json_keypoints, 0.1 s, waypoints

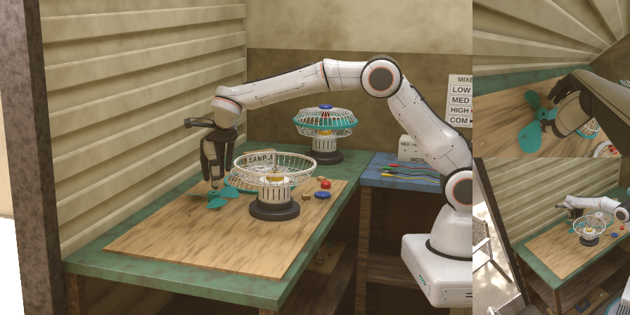R 725 -279 933, 0 0 -100, 24 -97 0, 55, tips 21 28 176, 30 105 178, 5 105 178, -18 106 173, -39 108 155. Camera 665 1515 1490, -1 -96 -26, -100 1 0
{"arm": {"points": [725.6, -278.1, 1052.5, 716.3, -242.0, 932.4, 734.5, -315.2, 932.7], "thumb": [21.2, 28.1, 176.4], "index": [29.7, 104.9, 178.4], "middle": [5.2, 104.6, 177.6], "ring": [-17.8, 105.5, 172.8], "little": [-39.1, 108.1, 155.2]}}

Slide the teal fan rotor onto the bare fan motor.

{"arm": {"points": [725.4, -276.4, 1022.4, 716.2, -240.1, 902.3, 734.5, -313.3, 902.5], "thumb": [20.9, 27.6, 176.4], "index": [29.8, 105.6, 178.4], "middle": [5.2, 105.4, 178.5], "ring": [-17.7, 104.8, 172.7], "little": [-39.1, 108.3, 155.2]}}
